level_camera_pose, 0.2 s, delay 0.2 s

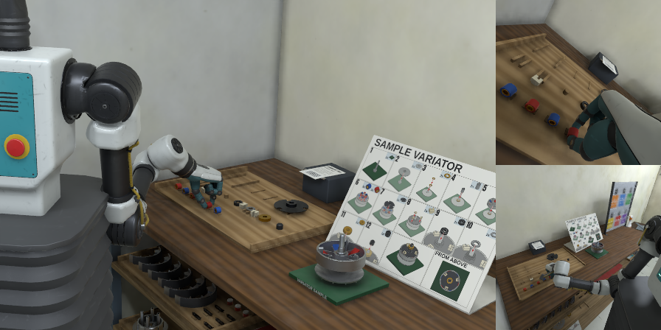R -77 732 1826, 16 98 12, 80 -20 57, 3, tips 15 33 125, 16 56 126, 6 44 67, -10 40 59, -21 40 54. Base. Camera 761, 1 32 95, 100 -4 0
R481683707516598512580480557003t500500500i500500500m500500500r500500500l500500500 B500500500

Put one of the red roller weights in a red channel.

R481682706516598512580480557000t502512497i501490496m500501496r499502497l500501497
